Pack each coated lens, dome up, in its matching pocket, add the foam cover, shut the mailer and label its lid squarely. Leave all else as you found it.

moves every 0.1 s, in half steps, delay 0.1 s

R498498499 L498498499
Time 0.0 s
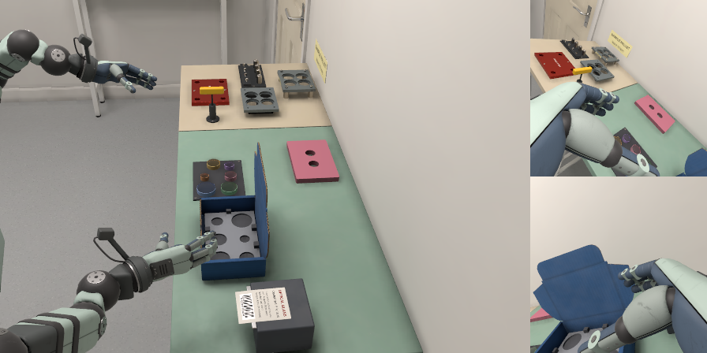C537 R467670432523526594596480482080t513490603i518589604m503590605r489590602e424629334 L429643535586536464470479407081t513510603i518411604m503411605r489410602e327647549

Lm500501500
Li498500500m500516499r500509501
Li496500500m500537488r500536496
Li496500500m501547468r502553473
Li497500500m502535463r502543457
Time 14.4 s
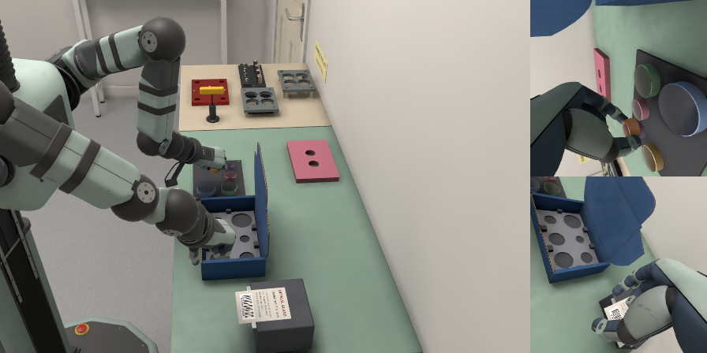C537 R478667418481598507577510563022t513515604i513563605m506537563r491534555e412576389 L473695525501577564400500502009t513477604i513446605m505463554r491465548e447592499

L527464406500546500500e470468487
L532478396500550500500e480482489
L532490396500550500500
L534498397498550500500
L536504397498552500500
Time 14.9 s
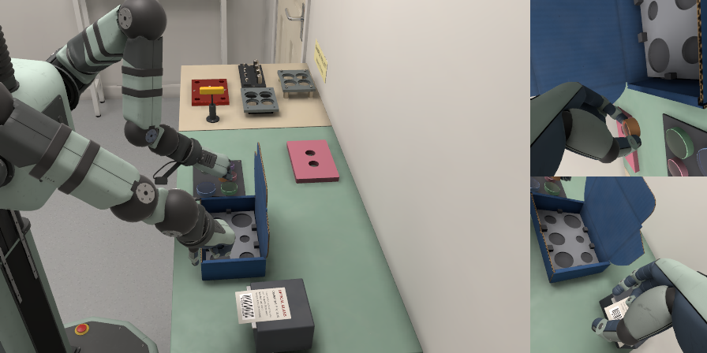C537 R478667417481598507577510563022t513515604i513563605m506537563r491534555e412576389 L481688498528577558410499544010t513477604i513446605m505462553r491464547e441587497

L537510402498550500500
L536518404498548498500
L534526411498546498500
L524542440498532500500
L513556470498518500500
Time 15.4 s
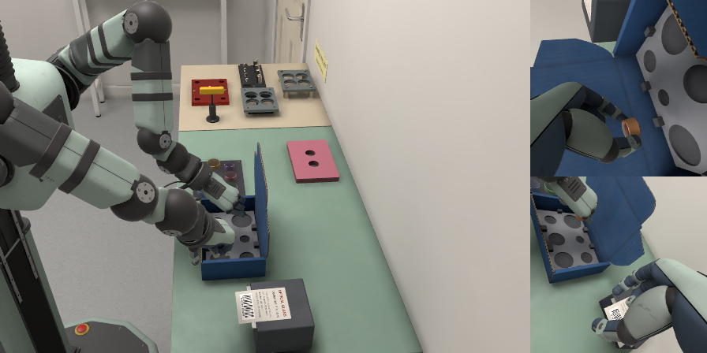C537 R478667417481598507577510563022t513515604i513563605m506537563r491534555e412576389 L492693472550576541437500577010t513477604i513446605m505462553r491464547e446593497

L502556490e528550496
L498540500e525542506
L495522503e518526510
Lt502489497r500499500e507510506
hold
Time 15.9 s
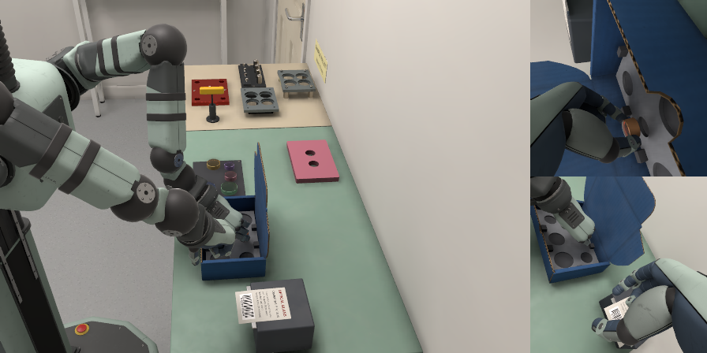C537 R478667417481598507577510563022t513515604i513563605m506537563r491534555e412576389 L493704470552577538441500580010t513477604i513446605m505462553r491464547e451602497

L498498502
L498500502
L501506504
L501512506
L501514504
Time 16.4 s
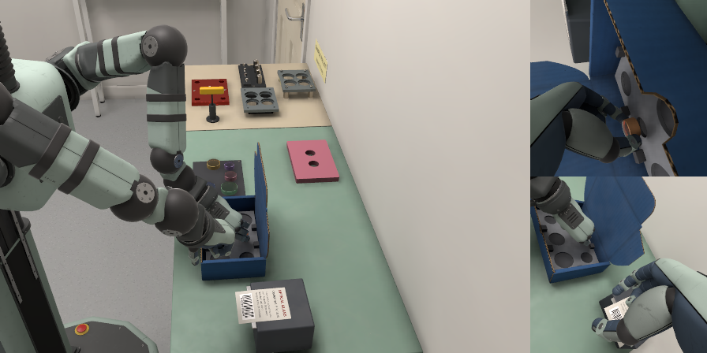C537 R478667417481598507577510563022t513515604i513563605m506537563r491534555e412576389 L493705470552577538440500580010t514477604i513446605m505462553r491464547e451603497

L500512502
hold
hold
hold
Lt502492498i501508498
Lt500497499i500503499
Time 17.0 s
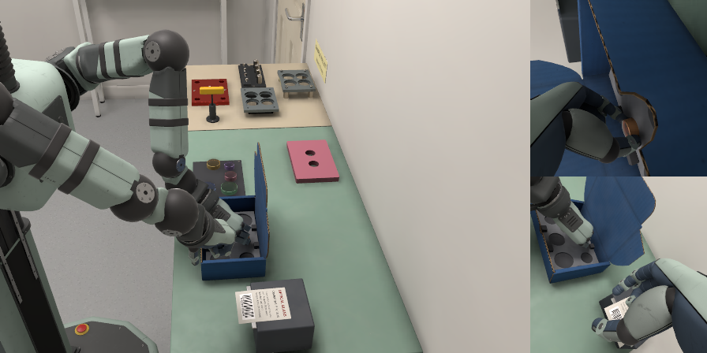C537 R478667417481598507577510563022t513515604i513563605m506537563r491534555e412576389 L494707470552576538440500580010t513477604i513446605m505462553r491464547e452604497

L497498503t500501500i500499500
hold
L498498502t500501500
Lt500501500i500499500
Lt500503500i500497500
Lt500503500i500496500
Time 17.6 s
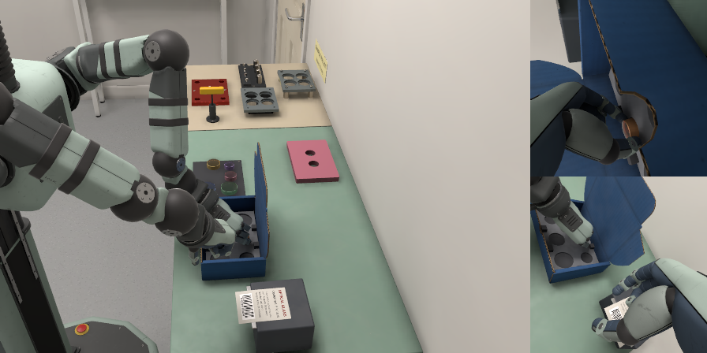C537 R478667417481598507577510563022t513515604i513563605m506537563r491534555e412576389 L494707470552577538440500580013t513479604i513444605m505462553r491464547e452604497

hold
hold
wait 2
L498496502
L498482502i501499500
L497466503i500499500m500501503r500501502
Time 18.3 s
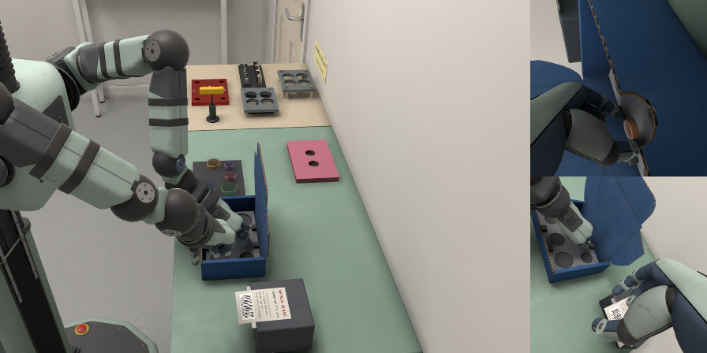C537 R478667417481598507577510563022t513515604i513563605m506537563r491534555e412576389 L494706470552577538441500580017t512481604i513441605m505462553r491464547e451603497

L496444509500500502500m500500505r500502505
L494430519497498505500i499500500m500500505r500502505
L483438547489496512500m500500505r500501505
L474456580483496519500m500500504r500501504
L469468602478494524500m500500504
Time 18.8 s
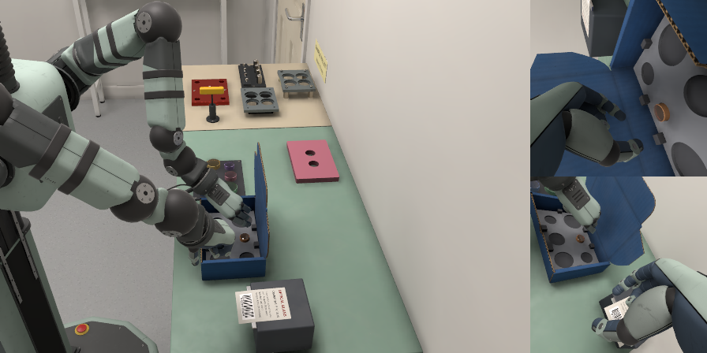C537 R478667417481598507577510563022t513515604i513563605m506537563r491534555e412576389 L491692477546581535439501579017t512481604i513440605m505463559r491466553e447588513

L465478609475494527500m500500502e481480682
L467484609475494527500e467502691
L469488610475492527500m500500501r500500501e445518689
L477494612475492527500
L485498611475494527500
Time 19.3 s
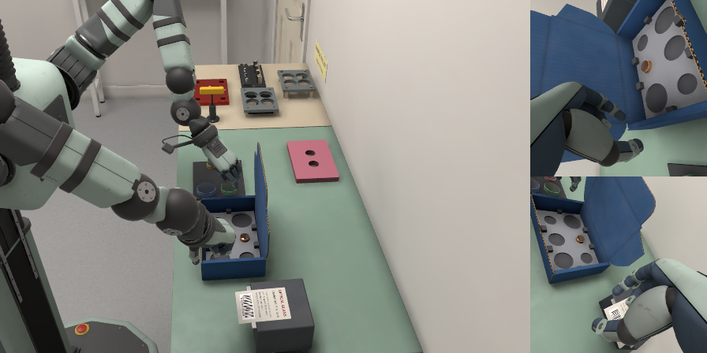C537 R478667418481598507577510563022t513515604i513563605m506537563r491534555e412576389 L482688505523596518434502575017t512481604i513440605m506463562r491467555e435588562

L495504614475494527500
L499510615475494529500
L501514613475494529500
L502520609478494526500
L501540586483494521500
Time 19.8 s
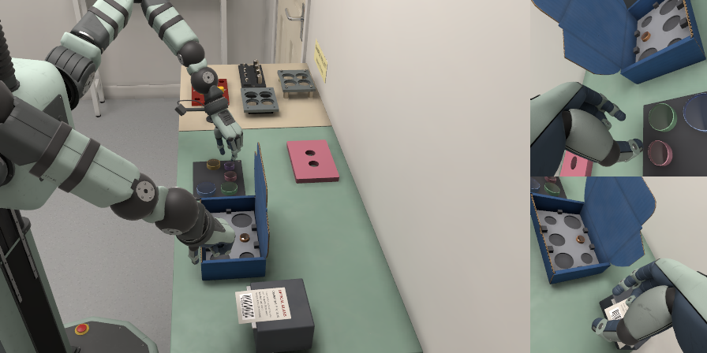C537 R478667418481598507577510563022t513515604i513563605m506537563r491534555e412576389 L481691534497600495429502571017t512481604i513440605m506463563r491467556e417601585

L501556558488496516500
L500556529
L498540508
L497520497
L497506497
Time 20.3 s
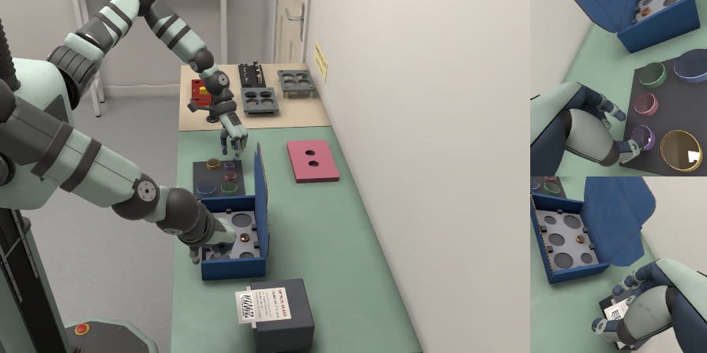C537 R479667418481598507577511563022t513515604i513563605m506537563r491534555e412576389 L481703545488598487428500569017t512481604i513440605m506463563r491467556e420609587

hold
hold
hold
hold
L497496495
hold
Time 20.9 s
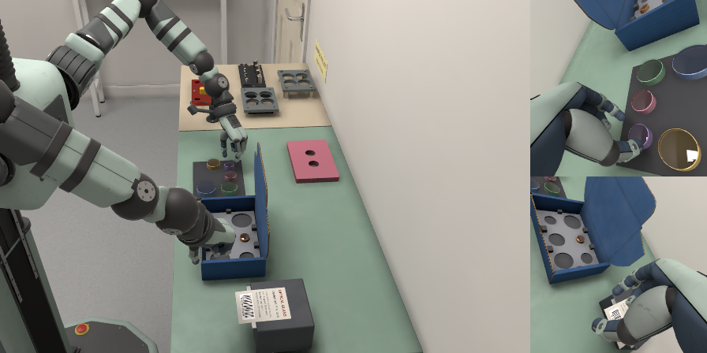C537 R478667418481598507577511563022t513515604i513563605m506537563r491534555e412576389 L481704545488598487428500569017t512481604i513440605m506463563r491467556e420609587

hold
hold
L496508499t500504500i500497500
L494520501
L493526503t500503500
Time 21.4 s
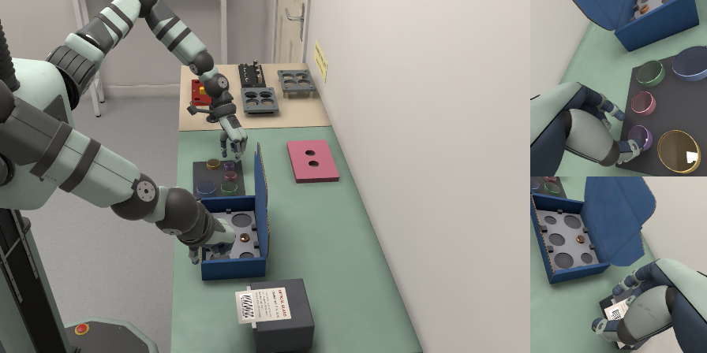C537 R478667418481598507577510563022t513515604i513563605m506537563r491534555e412576389 L481705545488598487428500569020t512483604i513438605m506463563r491467556e421610587

L494522501e505520503
L496512499
hold
hold
L496498499
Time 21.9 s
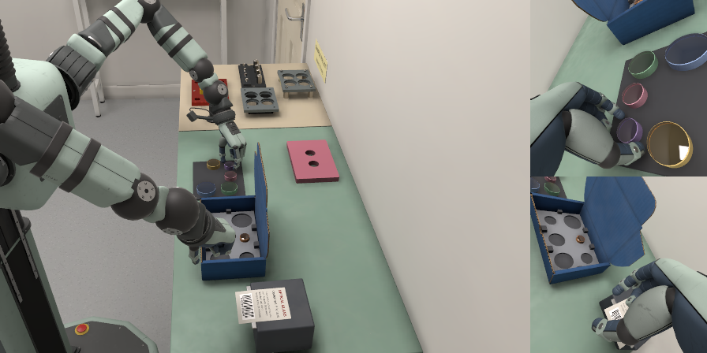C537 R478667418481598507577510563022t513515604i513563605m506537563r491534555e412576389 L480709545488598487428500569022t512485604i513437605m506463563r491467556e421613587

Lt500498500i500501500
L498500500t500495500i500505500
L498500502
Lt500496500i500505500
Lt500496500i500505500
Li500505500
L498494498t500498499i500503499
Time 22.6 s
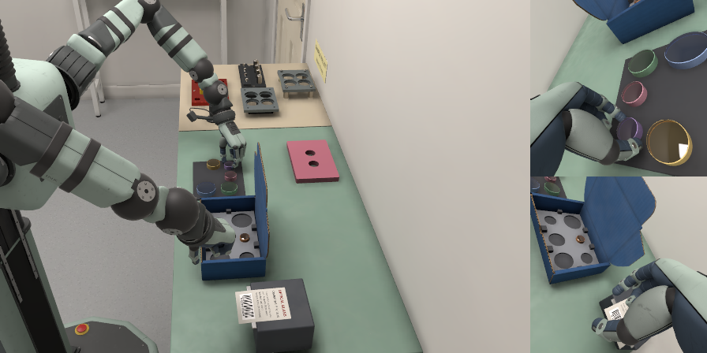C537 R478667418481598507577511563022t513515604i513563605m506537563r491534555e412576389 L480709546488598487428500569015t512480604i513442606m506463563r491467556e421613587

L498482498t501494499i501507498m500500498r500499498
L497464497t501489497i502510497m500500497r500500497
L495438493
L496420483t501488497i501510497m500500497r500500498
L494426454500498500500t501489498r500500498
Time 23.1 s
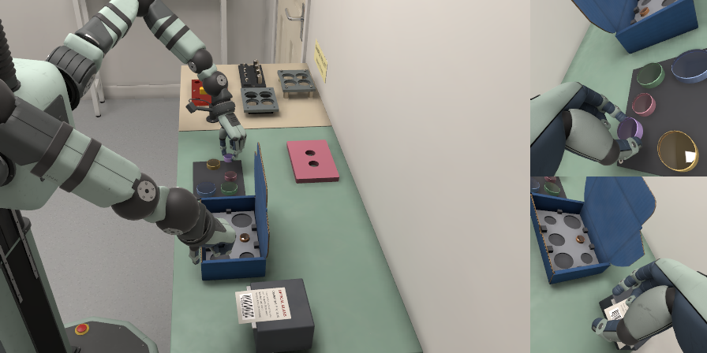C537 R478667418481598507577511563022t513515604i513563605m506537563r491534555e412576389 L480698544488598487428501569013t513479604i513443605m506463559r491466553e417606587

L492440424500496502500i501511497m500500497r500500498
L491462404500496502500r500500498e524476477
L492476392500496500500e540480468
L491488387500496500500m500500498r500499498e555480457
L491494385500496500500
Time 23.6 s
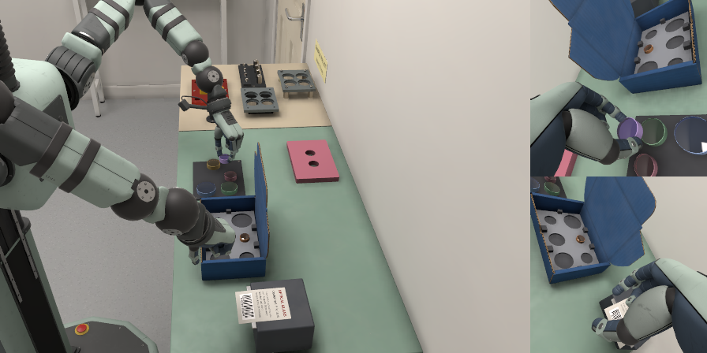C537 R478667418481598507577511563022t513515604i513563605m506537563r491534555e412576389 L479688519488598487425500566013t513479604i513444605m506463556r491466550e424598579

L491502387500494500500
L489510387498494500500m500500498r500499498
L489518393498496500500
L491526404498496500500
L493542433
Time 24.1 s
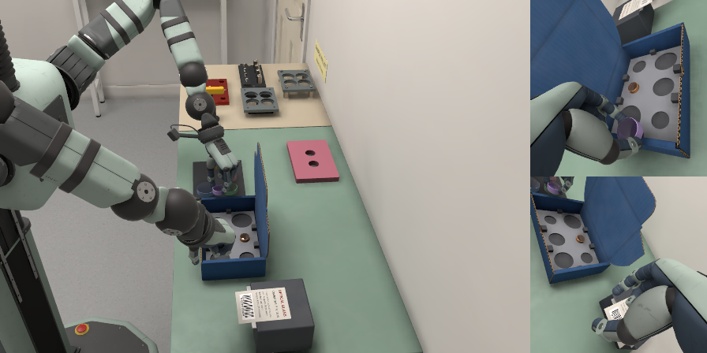C537 R478667418481598507577510563022t513515604i513563605m506537563r491534555e412576389 L477692490489598486422500563013t513479604i513444605m506463553r491464547e442595559

L494554464
L497550487
L498538500
L497520503
hold
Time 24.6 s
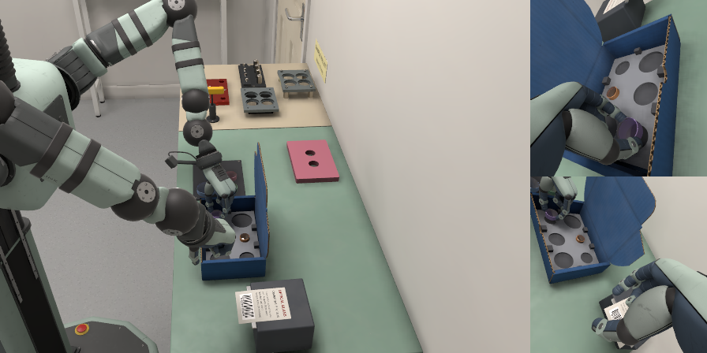C537 R478667418481598507577511563022t513515604i513563605m506537563r491534555e412576389 L477704486489598486422500562013t513479604i513444605m506463553r491464547e450602553

hold
L498498500
hold
hold
L500500502
hold
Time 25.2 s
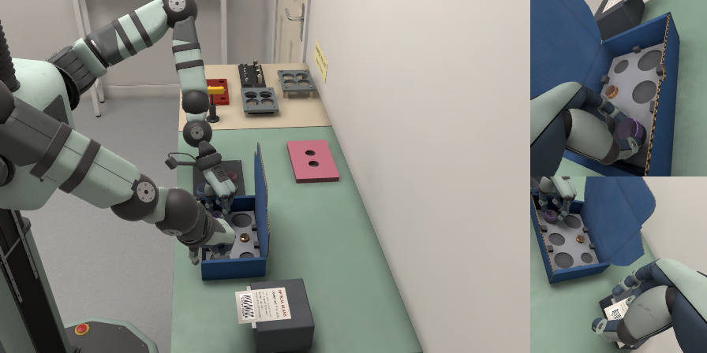C537 R478667418481598507577510563022t513515604i513563605m506537563r491534555e412576389 L477704486489598486422500563013t513479604i513444605m506463553r491464547e450602553

hold
L498498502
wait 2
L498506500
L498514500
L498516500
L500512500
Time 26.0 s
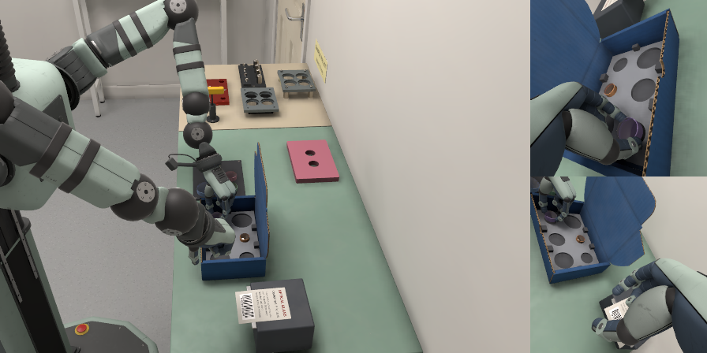C537 R478667418481598507577510563022t513515604i513563605m506537563r491534555e412576389 L477706486489598486422500562013t513479604i513444605m506463553r491464547e451604552

L498506500
hold
hold
hold
Lt500492498i501508498m500499499r500499500
Lt500497500i500503500m500499500r500499500
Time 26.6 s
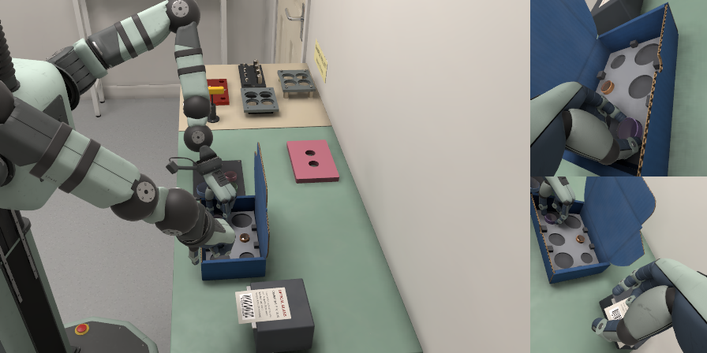C537 R478667418481598507577510563022t513515604i513563605m506537563r491534555e412576389 L477707486489598486422500562013t513479604i513444605m506463553r491464547e452605552

Lt500501500i500499500m500501500r500501500
L498498502m500501501r500501500
Lt500501500
Lt500501500i500499500
L498498500t500503500i500497500
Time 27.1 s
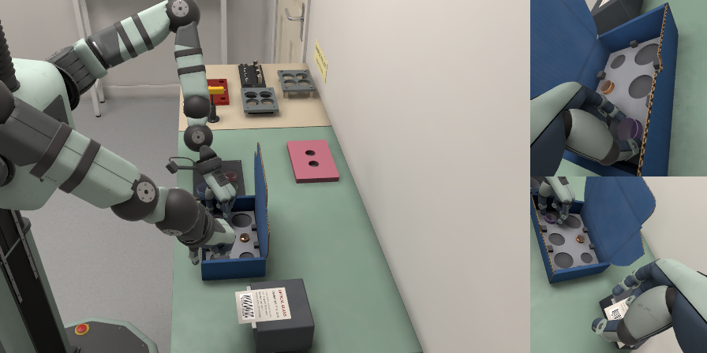C537 R478667418481598507577510563022t513515604i513563605m506537563r491534555e412576389 L477707486489598486422500563016t512481605i513442605m506463554r491465547e451605552

Lt500505500i500496500
Lr500500501
Lt500502500m500500504r500501504
Lm500500505r500502505
Lm500501506r500501505
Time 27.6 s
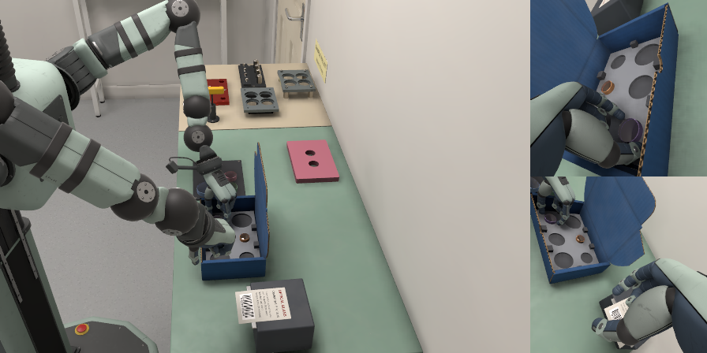C537 R478667418481598507577510563022t513515604i513563605m506537563r491534555e412576389 L477707486489598486422500562022t512485605i513438605m506463557r491466551e451605552

L498496500m500500505r500500504
L498484500i500499500r500500503
L498468502
L497446505500502498500
L499432512501508496500e465460527
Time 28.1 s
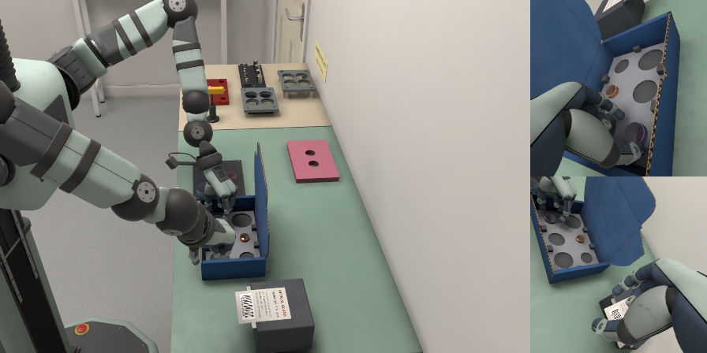C537 R478667418481598507577510563022t513515604i513563605m506537563r491534555e412576389 L477700486490598486422501563022t512485605i513437605m506463562r491466555e448600554

L500438535501528486500
L501454560503548476500
L501470576503562470500
L504480583504568466500
L504490583504568466500
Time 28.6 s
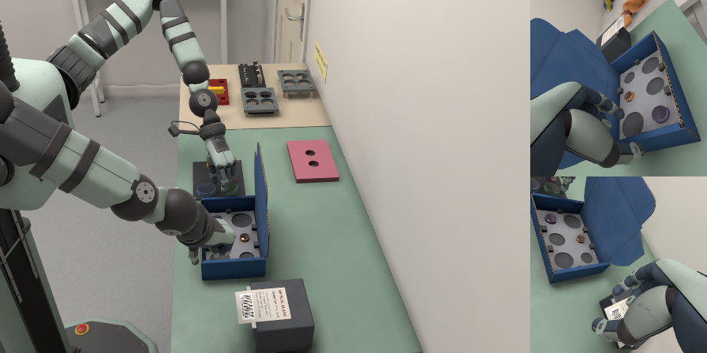C537 R478667418481598507577510563022t513515604i513563605m506537563r491534555e412576389 L478689502506599489458512590022t512485605i513437605m506463562r491466555e434598572

L504496583504568466500
L504502583506568464500
L504508583506568464500
L504516583506568466500
L504524581505566468500
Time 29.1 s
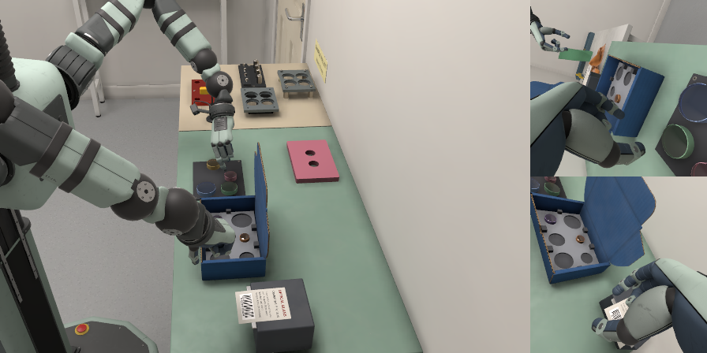C537 R478667418481598507577510563022t513515604i513563605m506537563r491534555e412576389 L480691524528594482522512597022t512485605i513437605m506463562r491466555e428600578

L502544562504552474500
L499560541502534484500
L498556518502518492500
L499540504
L498520500
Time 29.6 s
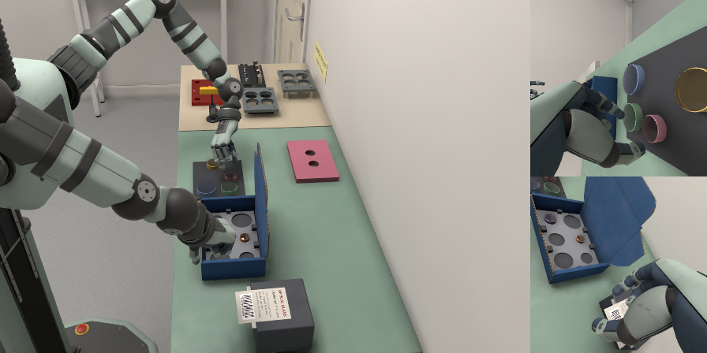C537 R478667418481598507577511563022t513515604i513563605m506537563r491534555e412576389 L481703534534591475550505586022t512485605i513437605m506463562r491466555e435606576

L497504497
L497498497
hold
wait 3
L497498497
hold
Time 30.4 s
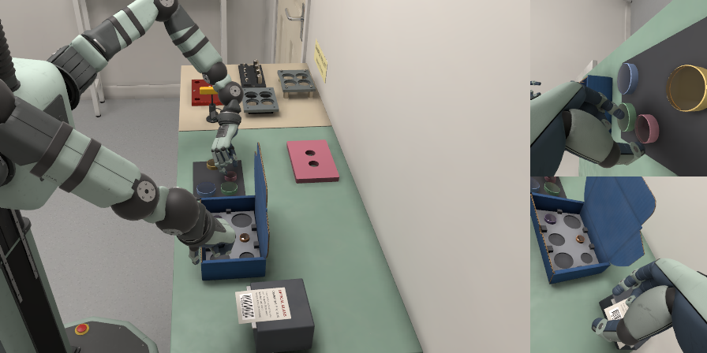C537 R478667418481598507577511563022t513515604i513563605m506537563r491534555e412576389 L481704533534591475550505586022t512485605i513437605m506463562r491466555e435607576

hold
hold
L498508500t500502500i500497500
L500520502
L500524502e507524504
L498522500
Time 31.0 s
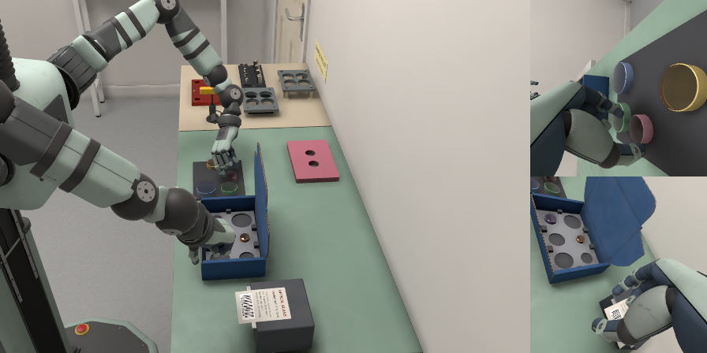C537 R478667418481598507577510563022t513515604i513563605m506537563r491534555e412576389 L481708534534591475550505586025t512487605i513434605m506463562r491466555e436610576

hold
L498502500
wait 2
L498498498t500498500i500502500
L498500498t500494500i500505500
L498500498
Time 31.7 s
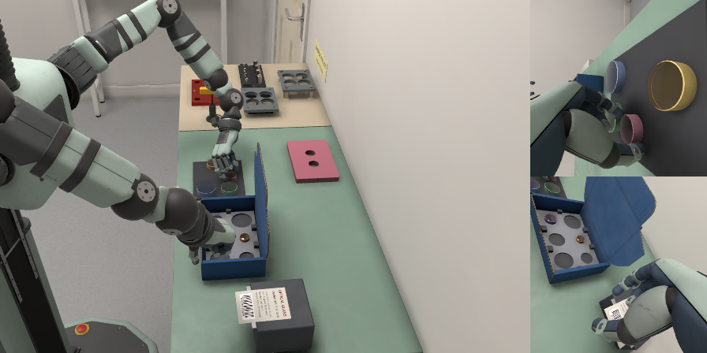C537 R478667418481598507577510563022t513515604i513563605m506537563r491534555e412576389 L482710534534591475550505586023t512485605i513436605m506463562r491466555e437611576

Lt500495500i500505500
Lt500496500i500504500
L496494499t500498500i500502500
L496480499t501494499i501506499m500500499r500500499
L497460497t501489498i501511498m500500497r500500497
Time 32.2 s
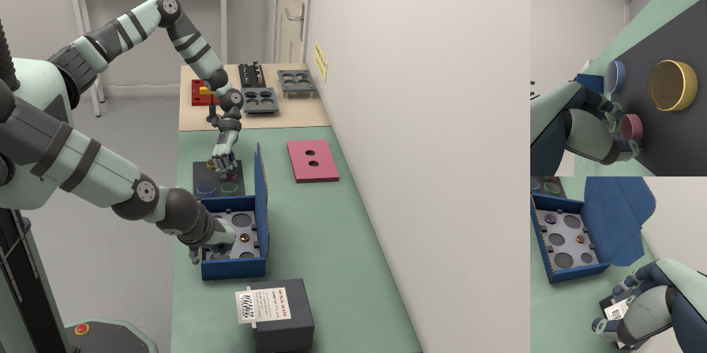C537 R478667418481598507577511563022t513515604i513563605m506537563r491534555e412576389 L481708534534591475550505587018t512481605i513439605m506463562r491466555e436610576

L498434491t501489497
L497416477500498500500t501487497i502512497m500500497
L496428444500496500500m500500497r500500498
L498450409500494500500r500500498
L498468389500494500500m500500497r500500498
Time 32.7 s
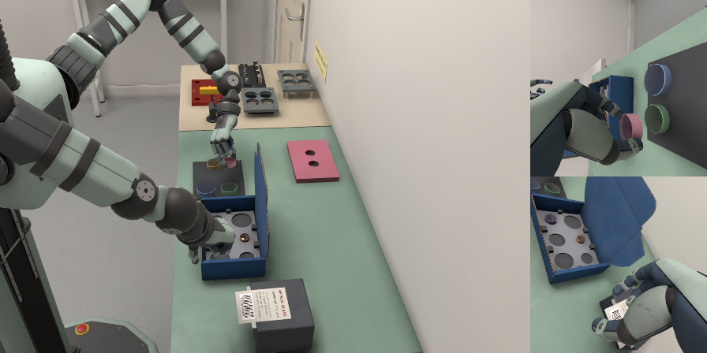C537 R478667418481598507577510563022t513515604i513563605m506537563r491534555e412576389 L482692523535590476547505588016t513480604i513440605m506463557r491466551e432599574

L500480381500494500500r500499498
L504486382500492500500e541498454
L507490380500492502500m500500498r500499498
L514496382498492500500
L522502384498492500500
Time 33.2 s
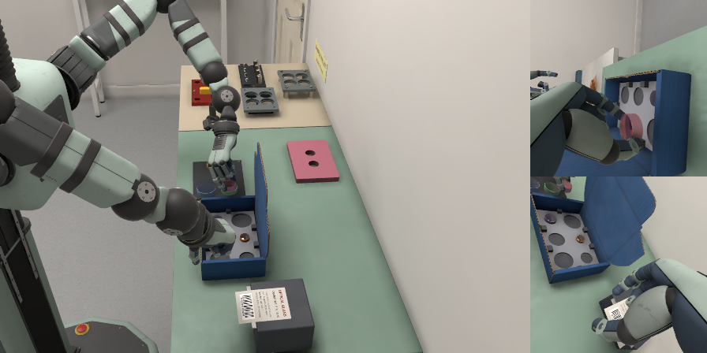C537 R478667418481598507577511563022t513515604i513563605m506537563r491534555e412576389 L484689491536591479541505591016t513480604i514440605m506463554r491465548e443597560

L528506385498494500500m500499499r500499499
L531510388500494500500
L535514391500492500500
L533520399498492498500
L523538427
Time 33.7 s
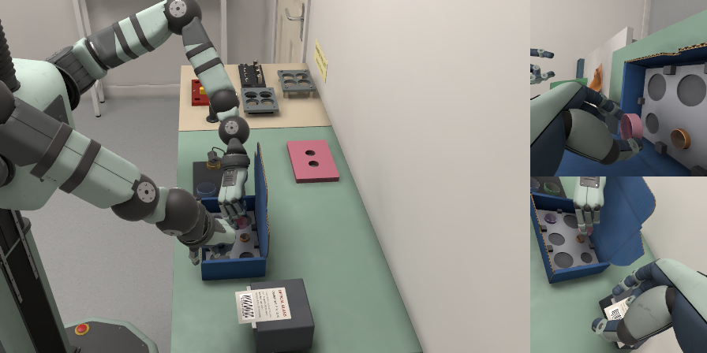C537 R478667417481598507577510563022t513515604i513563605m506537563r491534555e412576389 L493692462538591481535505593017t513480604i514440605m506462553r491464547e456603537

L511554461
L505554487500498500500e519550482
L502542500
L499522504
hold
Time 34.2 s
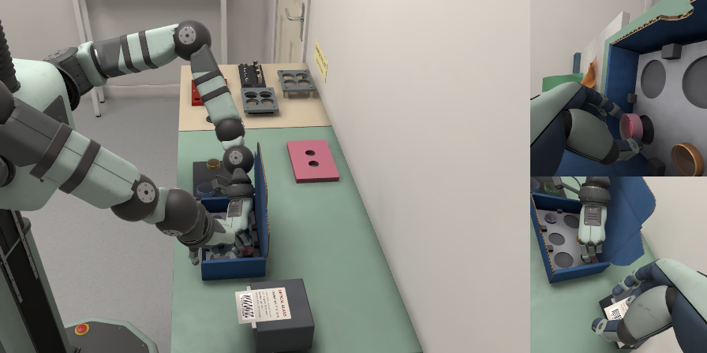C537 R478667418481598507577510563022t513515604i513563605m506537563r491534555e412576389 L495704456538591481534505594017t513480604i514440605m506462553r491464547e460613531

hold
hold
hold
L499498504
hold
hold
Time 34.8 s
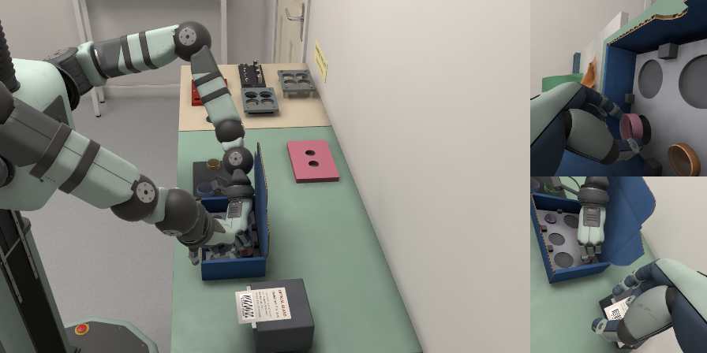C537 R478667417481598507577510563022t513515604i513563605m506537563r491534555e412576389 L495704456538591481534505594017t513480604i514440605m506462553r491464547e460613531

hold
L500506502
L502514502
L502516502
L500512502
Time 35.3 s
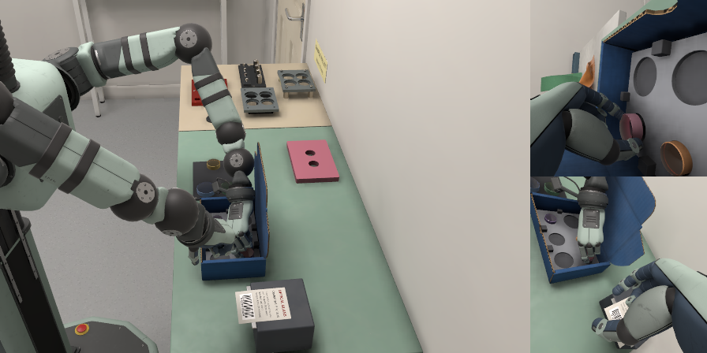C537 R478667418481598507577510563022t513515604i513563605m506537563r491534555e412576389 L496706457538591481534505594017t513480604i514440605m506462553r491464547e460614531

hold
hold
Lt503488498i500512498
hold
Lt503491498i501509498
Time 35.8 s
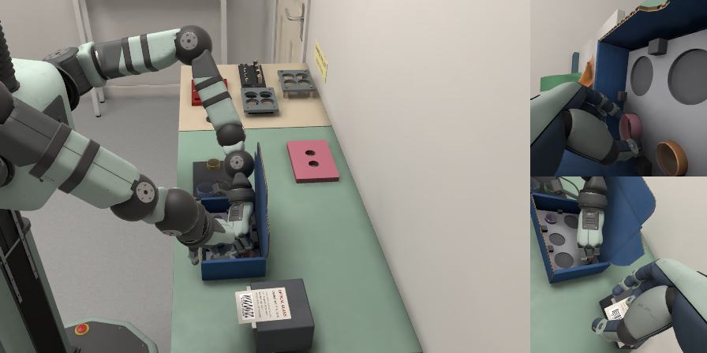C537 R478667418481598507577510563022t513515604i513563605m506537563r491534555e412576389 L496707457538591481534505594017t512480605i512439605m506462553r491464547e460615531

Lt501497499i501503499
L498500502t499501500i501500500
Lt500501500i501500500
Lt500501500i501500500
Lt500502500i500499500
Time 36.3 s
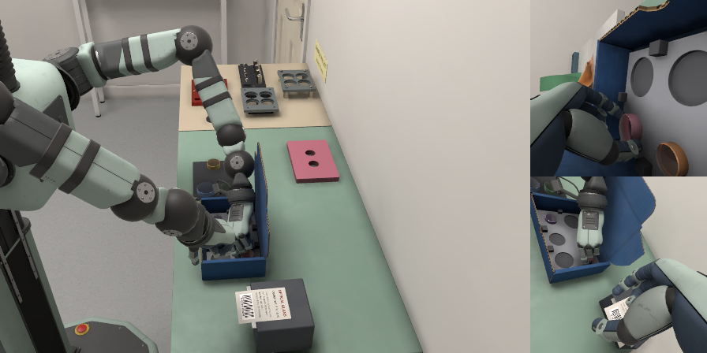C537 R478667417481598507577510563022t513515604i513563605m506537563r491534555e412576389 L496707457538591481534505594019t511481604i514438605m506462553r491464547e460615530

Lt500503500i500498500
Lt500504500
hold
Lt501504500i500501500
hold
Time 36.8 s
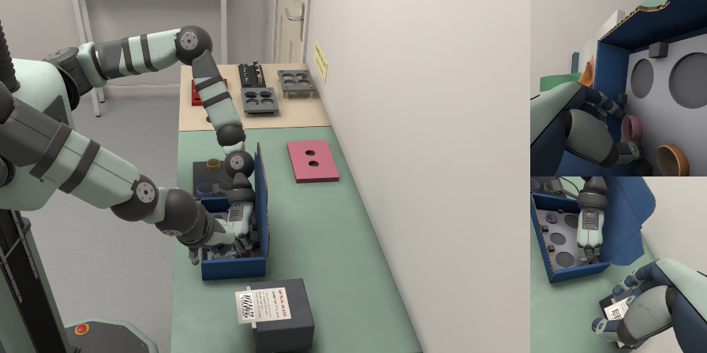C537 R478667417481598507577510563022t513515604i513563605m506537563r491534555e412576389 L496707457538591481534505594022t511483604i514436605m506462553r491464547e460615530

hold
L498496502t501503501
L498482502
L498464502m500500501r500500501
L496440507500498502500t500499500m500501505r500501504
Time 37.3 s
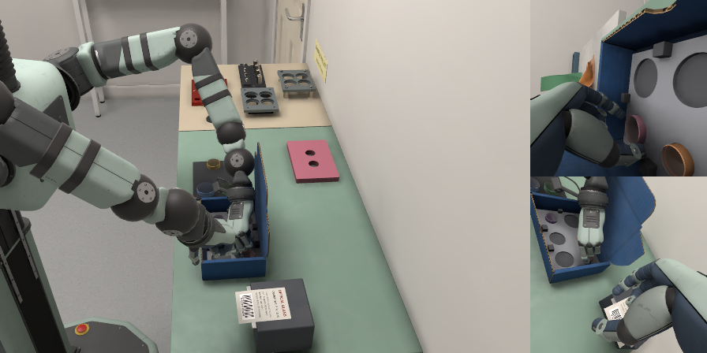C537 R478667418481598507577510563022t513515604i513563605m506537563r491534555e412576389 L496704457538591481534505594025t512487605i514437605m506462553r491464547e460612531

L491428521499496504500i499499500m500500505r500501504
L482440553501488515500m500500505r500501505
L472462586501480525500t501499500m499500505r500501504
L468476606499476531500r500501504
L467484611499476531500e463492592
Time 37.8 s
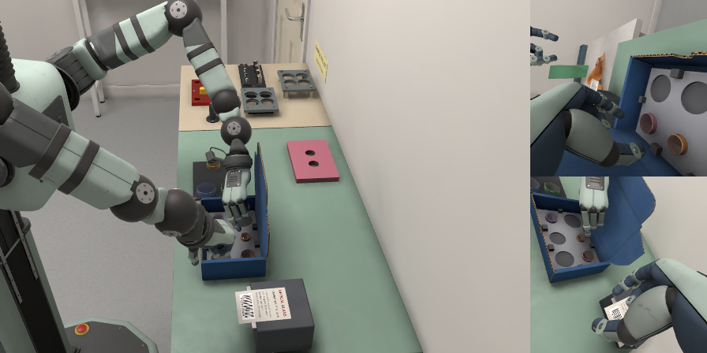C537 R478667417481598507577510563022t513515604i513563605m506537563r491534555e412576389 L490691473526596485520510598024t512486605i513436605m505463561r491466554e452601546

L467488611501474533500m500500501
L465490611501474533500
L467492609501474533500
L469494612501474533500m500500501
L470500612501476531500
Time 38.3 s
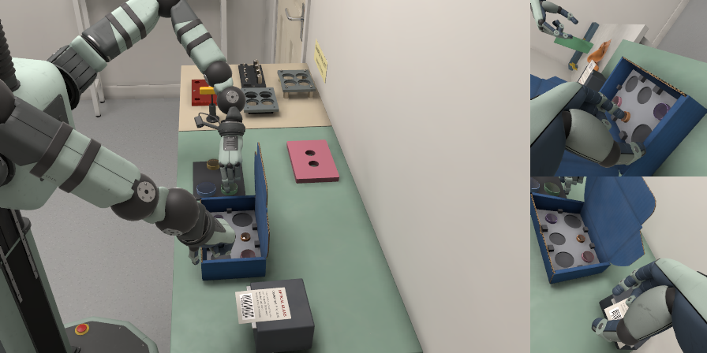C537 R478667418481598507577510563022t513515604i513563605m506537563r491534555e412576389 L481689503499599488492512599023t513485605i513436605m505463562r491466556e438600569

L471506610501476531500
L472510613501474533500
L475512611501474533500e457524544
L474514613501474533500
L474516607502476529500
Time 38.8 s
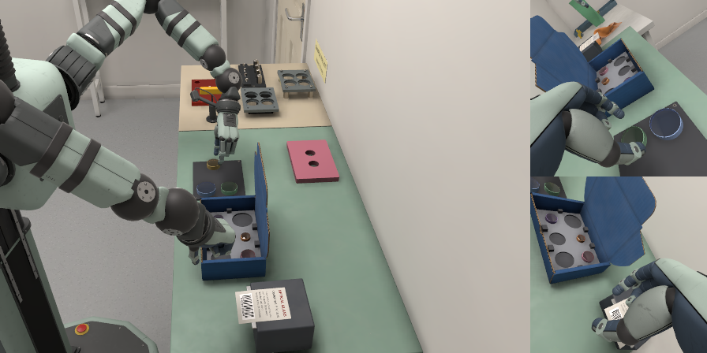C537 R478667418481598507577511563022t513515604i513563605m506537563r491534555e412576389 L473691533473595484466506594023t513485605i513436605m505463562r491466556e425605582

L478536587501480525500
L484556562502486519500
L491558533
L498544510502498502500
L498522498
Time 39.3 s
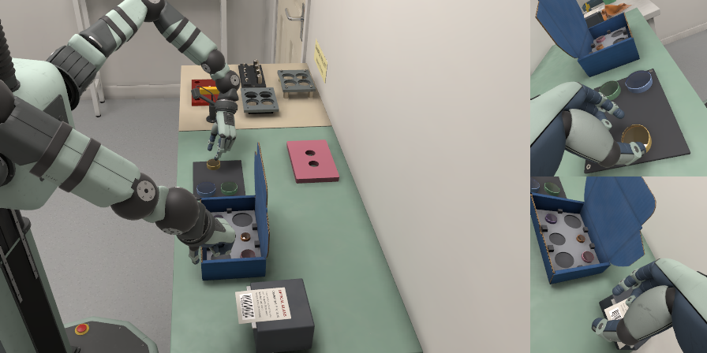C537 R478667418481598507577511563022t513515604i513563605m506537563r491534555e412576389 L470703548462590481455500590023t513485605i513436605m505463562r491466556e426612585

L497506497
R496498499500500498500
hold
hold
hold
hold
